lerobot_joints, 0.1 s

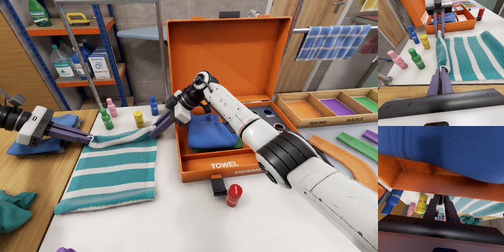R joints 65 -4 -34 35 -110 78 110, 620 79 829, 1 70 -71, -100 0 -1, 21. L joints 59 29 -4 31 70 -102 83, 601 307 830, 12 -78 -61, -99 -15 -1, 6. Torso joints 292. Base. Head -5 42. Camera 153 -7 1268, 74 -7 -67, -9 -100 0
{"right_j1.pos": 65.1, "right_j2.pos": -4.1, "right_j3.pos": -34.4, "right_j4.pos": 35.2, "right_j5.pos": -109.6, "right_j6.pos": 78.2, "right_j7.pos": 110.4, "right_grip.pos": 16, "left_j1.pos": 59.2, "left_j2.pos": 28.7, "left_j3.pos": -4.1, "left_j4.pos": 30.9, "left_j5.pos": 69.7, "left_j6.pos": -102.3, "left_j7.pos": 83.3, "left_grip.pos": 5, "t1.pos": 292.1, "forward.pos": 0.0, "left.pos": 0.0, "turn_left.pos": 0.0, "pan.pos": -5.0, "tilt.pos": 42.1}

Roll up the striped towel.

{"right_j1.pos": 64.8, "right_j2.pos": -3.9, "right_j3.pos": -34.4, "right_j4.pos": 35.9, "right_j5.pos": -109.7, "right_j6.pos": 78.3, "right_j7.pos": 110.8, "right_grip.pos": 14, "left_j1.pos": 59.2, "left_j2.pos": 28.7, "left_j3.pos": -4.1, "left_j4.pos": 31.0, "left_j5.pos": 69.7, "left_j6.pos": -102.3, "left_j7.pos": 83.3, "left_grip.pos": 5, "t1.pos": 292.1, "forward.pos": -0.1, "left.pos": -0.1, "turn_left.pos": 0.0, "pan.pos": -5.0, "tilt.pos": 42.0}
